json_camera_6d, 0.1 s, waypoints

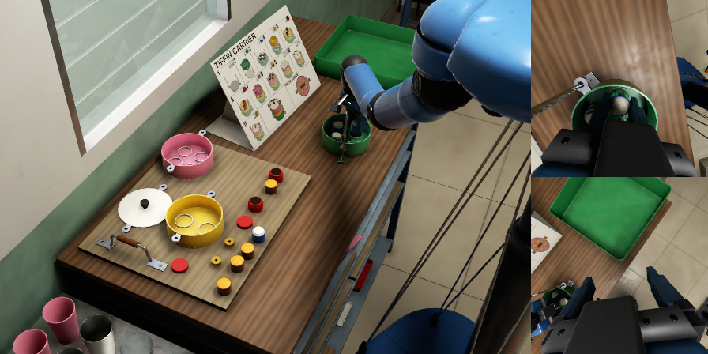R 510 -426 1938, -13 39 91, 95 -21 23, 94. L 283 -162 1965, 14 66 74, 55 57 -61, 35. Base. Camera 2122, 0 -73 -68
{"right": {"position": [0.510, -0.426, 1.938], "rotation": [-0.283, -0.896, 0.342, 0.949, -0.212, 0.231], "gripper": 0.094}, "left": {"position": [0.283, -0.162, 1.965], "rotation": [0.822, -0.493, 0.285, 0.552, 0.566, -0.612], "gripper": 0.035}, "base": [0.000, 0.000, 0.000]}

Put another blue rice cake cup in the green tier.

{"right": {"position": [0.510, -0.426, 1.938], "rotation": [-0.289, -0.892, 0.349, 0.948, -0.216, 0.232], "gripper": 0.094}, "left": {"position": [0.282, -0.157, 1.970], "rotation": [0.823, -0.492, 0.283, 0.550, 0.569, -0.612], "gripper": 0.032}, "base": [0.000, -0.001, 0.000]}
